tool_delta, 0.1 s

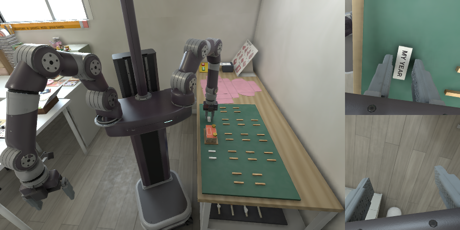R -442 587 325, 0 100 0, 94 0 33, 94. L 221 781 1013, 0 100 0, 100 0 -9, 31. Base. Camera 1621, -3 59 80, 100 5 0

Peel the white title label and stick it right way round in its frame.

R500500500500500500500 L498501508500500501500 B500500500
